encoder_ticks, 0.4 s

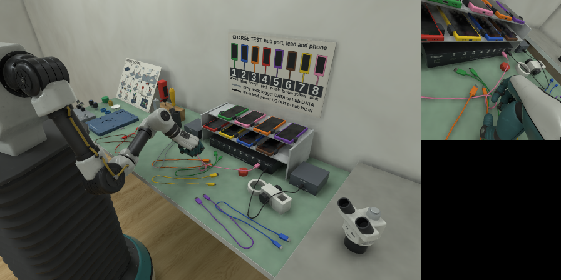R joints -6 21 111 -14 -89 83, 373 -416 815, 14 4 -99, 24 -97 0, 13, tips 18 27 107, 17 66 108, 6 43 74, -10 40 66, -21 39 60. Torso joints 359. Base. Camera -414 -863 1442, 78 35 -52, 39 -92 -4
1978,2289,3306,1885,1039,2992,13,18,27,107,17,66,108,6,43,74,-10,40,66,-21,39,60,359,0,0,2048

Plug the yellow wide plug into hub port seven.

1973,2304,3276,1852,962,3255,13,18,27,107,18,67,108,6,43,74,-10,41,65,-21,39,60,359,0,0,2048
